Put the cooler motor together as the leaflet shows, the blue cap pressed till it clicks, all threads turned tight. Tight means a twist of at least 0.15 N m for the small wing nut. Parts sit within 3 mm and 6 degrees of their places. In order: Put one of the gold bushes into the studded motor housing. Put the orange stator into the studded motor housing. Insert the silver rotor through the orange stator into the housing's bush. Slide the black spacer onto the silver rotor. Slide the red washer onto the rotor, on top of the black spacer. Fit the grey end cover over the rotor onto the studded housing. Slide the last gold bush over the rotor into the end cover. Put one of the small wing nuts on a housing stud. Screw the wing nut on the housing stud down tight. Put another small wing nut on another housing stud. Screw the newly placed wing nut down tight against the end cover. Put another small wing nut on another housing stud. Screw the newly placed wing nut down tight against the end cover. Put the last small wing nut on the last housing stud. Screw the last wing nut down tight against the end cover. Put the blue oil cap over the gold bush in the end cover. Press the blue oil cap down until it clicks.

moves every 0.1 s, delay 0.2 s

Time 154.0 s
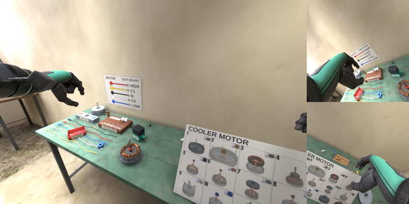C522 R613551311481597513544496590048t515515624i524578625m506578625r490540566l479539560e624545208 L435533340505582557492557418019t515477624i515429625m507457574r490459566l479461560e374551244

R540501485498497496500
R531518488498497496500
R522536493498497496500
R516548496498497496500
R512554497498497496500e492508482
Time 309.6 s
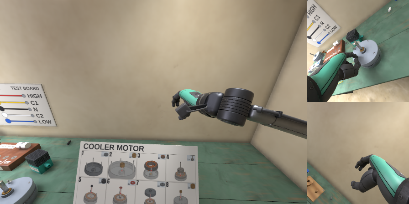C522 R524551348485582555479443579043t515518624i524575625m506575625r490540566l479539559e615546270 L353619294500600500514500401000t533422595i528388620m505460564r490463559l478462555e391591197

L490500487
L486499491i497504502
L488493495i496504502
L492488498i492503502
L497491500i496501500
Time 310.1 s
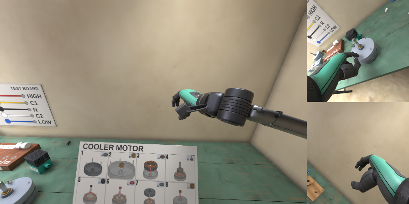C522 R524551348485582555479443579043t515518624i524575625m506575625r490540566l479539559e614546270 L352619288500600500512500401000t533422595i536389621m505460564r490463559l478462555e393592194

Li499499499
hold
hold
L499497501
L498495502
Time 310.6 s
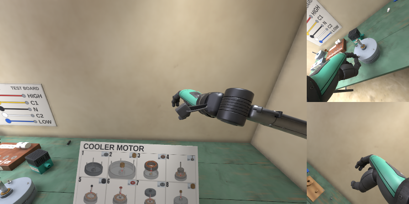C522 R524551348485582555479443579043t515518624i524575625m506575625r490540566l479539559e614546270 L350616287500600500514500401000t533422595i528391621m505460564r490463559l478462555e392591194

L495493505
L493492507
L493494507
L495496505
L497498502
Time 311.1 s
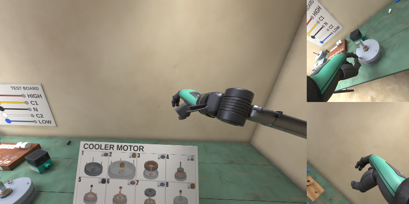C522 R524551348485582555479443579043t515518624i524575625m506575625r490540566l479539559e614546270 L348613289500600500514500401000t533422595i528390621m505460564r490463559l478462555e390589196

hold
hold
hold
L502507508
L503514515
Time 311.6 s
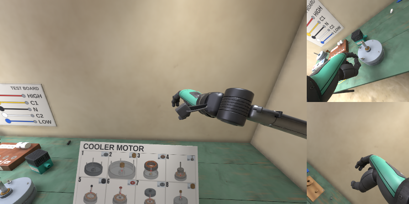C522 R524551348485582555479443579043t515518624i524575625m506575625r490540566l479539559e614546270 L347612291500600500514500401000t533422595i528390621m505460564r490463559l478462555e388589198

L502517512
L502515504500500500500
L508509500
L513503499
L514500494
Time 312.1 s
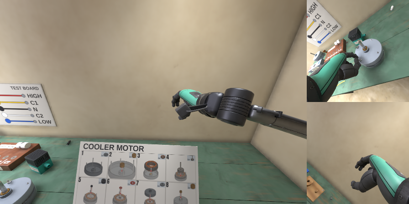C522 R524551348485582555479443579043t515518624i524575625m506575625r490540566l479539559e615546270 L348619295500600500514500401000t533422595i528390621m505460564r490463559l478462555e388589199

L511499489
L504499486
L497500485
L491500488
L488499492i500503501
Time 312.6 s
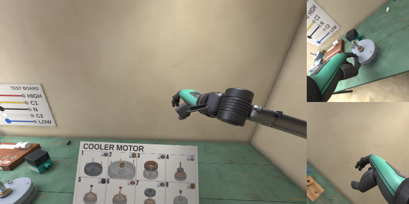C522 R524551348485582555479443579043t515518624i524575625m506575625r490540566l479539559e614546270 L353619290500600500514500401000t533422595i529388620m505460564r490463559l478462555e392592195

L490493496
L495487501i498503502
L496490514i497501501e487491509
L495497525
L496507520i500499500
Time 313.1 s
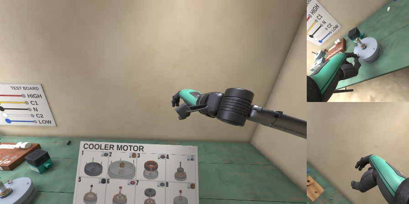C522 R524551348485582555479443579043t515518624i524575625m506575625r490540566l479539559e614546270 L349616288500600500514500401000t533422595i529391622m505460564r490463559l478462555e391591195

L499512508i501499499
L507509500
L514502498
L515500494
L512500490
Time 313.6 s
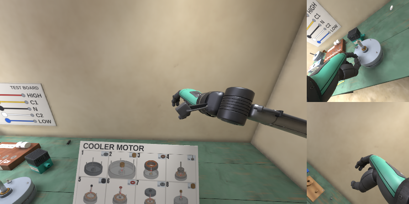C522 R524550347485582555479443579043t515518624i524575625m506575625r490540566l479539559e615546270 L349619295500600500514500401000t533422595i528390621m505460564r490463559l478462555e388589198

L505500486
L498499484
L490500487
L487499492i499503502
L490493496i498503502
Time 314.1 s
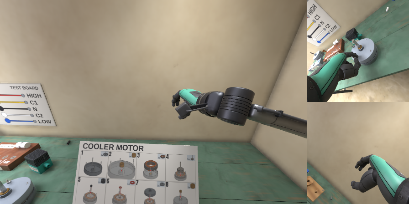C522 R524550347485582555479443579043t515518624i524575625m506575625r490540566l479539559e614546270 L352619289500600500514500401000t533422595i530387620m505460564r490463559l478462555e392591193

L496488499i497504502
L499490500
hold
L500499500i500499499
hold
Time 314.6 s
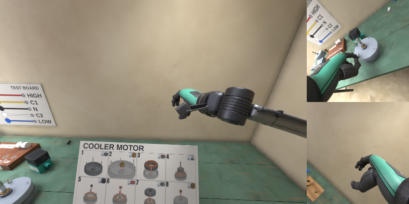C522 R524550347485582555479443579043t515518624i524575625m506575625r490540566l479539559e614546270 L349615287500600500514500401000t533422595i528392622m505460564r490463559l478462555e391590194

L500500501
L499500507i500499500
L497499514
L496499518
L497501517
L498507510
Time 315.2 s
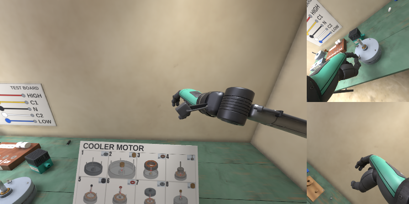C522 R524550348485582555479443579043t515518624i524575625m506575625r490540566l479539559e614546270 L348615290500600500514500401000t533422595i528390621m505460564r490463559l478462555e389589196

L501511503
L507508500
L513503499
L514501494
L512500489i502501500
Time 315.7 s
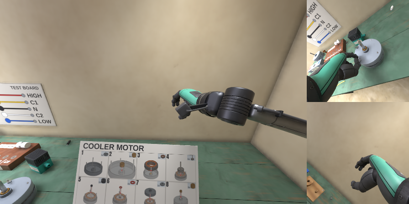C522 R524550347485582555479443579043t515518624i524575625m506575625r490540566l479539559e614546270 L349618295500600500514500401000t533422595i528390621m505460564r490463559l478462555e388589199

L505499485
L498499484
L491500487i500504502
L487499492i499505502
L490493496
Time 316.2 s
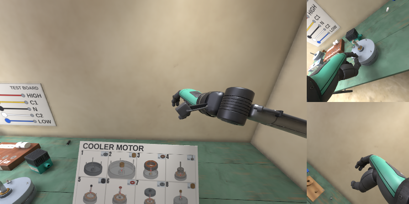C522 R524550347485582555479443579043t515518624i524575625m506575625r490540566l479539559e614546270 L352619289500600500514500401000t533422595i530387620m505460564r490463559l478462555e392591194

L495488501i497505502
L496490515
L495497525i498499500
L497507520i500497499e490493511
L500512508
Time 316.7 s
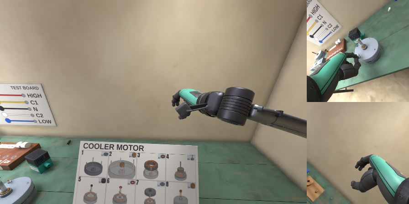C522 R524550348485582555479443579043t515518624i524575625m506575625r490540566l479539559e614546270 L348615290500600500514500401000t533422595i529393623m505460564r490463559l478462555e389589196

L507509500
L513503498
L514500494
L512499490
L505499486
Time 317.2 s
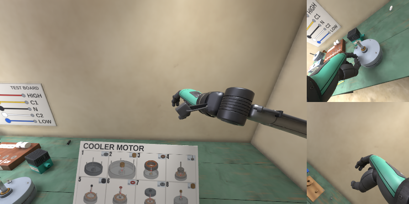C522 R524550348485582555479443579043t515518624i524575625m506575625r490540566l479539559e615546270 L350619295500600500514500401000t533422595i527390621m505460564r490463559l478462555e388588198

L498500485i501503501
L491500487
L488499491i500504501
L490493496i499505502
L495488501i498504502
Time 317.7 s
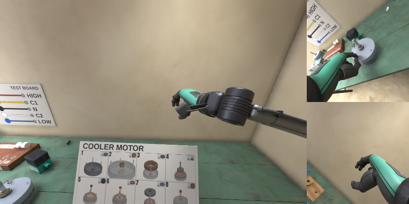C522 R524551348485582555479443579043t515518624i524575625m506575625r490540566l479539559e614546270 L351619288500600500514500401000t533422595i530387620m505460564r490463559l478462555e391590193

L496490514i497502501
L495497525i498500500
L496506520i499498499
L500512508
L507509501i500498499
